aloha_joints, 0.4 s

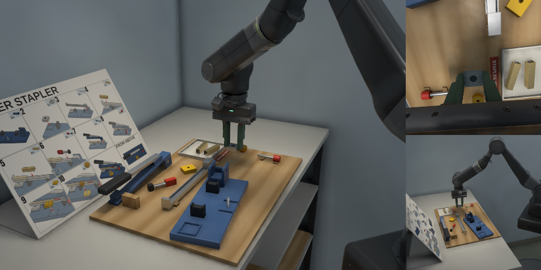R joints -23 51 73 0 55 -110, 616 165 908, 0 0 -100, 73 69 0, 29. Torso joints 489. Base. Camera -324 558 1349, 88 -28 -38, -31 -95 -1
[-0.402, 0.894, 1.277, -0.002, 0.963, -1.923, 0.26, 0.489, 0.000, 0.000, 0.000]

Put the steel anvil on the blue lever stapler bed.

[-0.537, 0.757, 1.412, -0.001, 0.973, -1.821, 0.17, 0.489, 0.000, 0.000, 0.000]
